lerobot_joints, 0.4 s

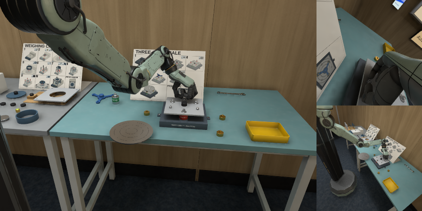R joints -37 45 54 -38 -95 82, 699 317 915, 0 -1 -100, 65 -76 1, 6, tips 22 39 128, 24 74 131, 8 52 89, -13 48 80. Torso joints 675. Base. Camera 19 -536 1405, 47 77 -44, 86 -52 0
{"j1.pos": -37.4, "j2.pos": 45.0, "j3.pos": 53.9, "j4.pos": -37.7, "j5.pos": -95.1, "j6.pos": 81.7, "grip.pos": 5, "thumb_x.pos": 22.2, "thumb_y.pos": 38.5, "thumb_z.pos": 128.3, "index_x.pos": 23.7, "index_y.pos": 74.0, "index_z.pos": 130.5, "middle_x.pos": 8.0, "middle_y.pos": 52.3, "middle_z.pos": 89.2, "ring_x.pos": -13.4, "ring_y.pos": 48.5, "ring_z.pos": 80.2, "t1.pos": 674.7, "forward.pos": 0.0, "left.pos": 0.0, "turn_left.pos": 0.0}

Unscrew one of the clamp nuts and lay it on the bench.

{"j1.pos": -37.2, "j2.pos": 40.8, "j3.pos": 61.1, "j4.pos": -37.6, "j5.pos": -91.7, "j6.pos": 72.9, "grip.pos": 0, "thumb_x.pos": 22.2, "thumb_y.pos": 41.5, "thumb_z.pos": 128.4, "index_x.pos": 24.9, "index_y.pos": 67.9, "index_z.pos": 130.6, "middle_x.pos": 7.9, "middle_y.pos": 53.2, "middle_z.pos": 89.4, "ring_x.pos": -13.4, "ring_y.pos": 48.5, "ring_z.pos": 80.6, "t1.pos": 674.8, "forward.pos": -0.1, "left.pos": 0.0, "turn_left.pos": 0.0}
